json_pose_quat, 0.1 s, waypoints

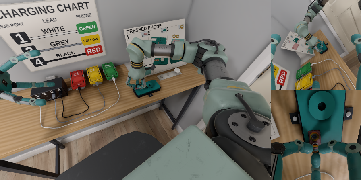R 479 -313 36, 0 0 -100, -71 71 0, 11, tips 0 -15 133, 12 7 133, -11 6 132. L 478 48 280, -23 -95 -19, -96 26 -13, 142, tips 0 82 147, 71 -41 147, -71 -41 147. Camera 91 -44 544, 54 -37 -75, -56 -83 0
{"right": {"position": [0.479, -0.313, 0.036], "rotation": [0.000, -0.382, 0.924, 0.000], "gripper": 0.011, "thumb": [0.000, -0.015, 0.133], "index": [0.012, 0.007, 0.133], "middle": [-0.011, 0.006, 0.132]}, "left": {"position": [0.478, 0.048, 0.280], "rotation": [0.471, 0.435, -0.637, 0.428], "gripper": 0.142, "thumb": [0.000, 0.082, 0.147], "index": [0.071, -0.041, 0.147], "middle": [-0.071, -0.041, 0.147]}}

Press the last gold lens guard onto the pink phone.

{"right": {"position": [0.479, -0.313, 0.026], "rotation": [0.004, -0.381, 0.925, -0.003], "gripper": 0.000, "thumb": [0.000, -0.006, 0.127], "index": [-0.001, 0.000, 0.123], "middle": [-0.001, -0.002, 0.124]}, "left": {"position": [0.478, 0.048, 0.281]}}
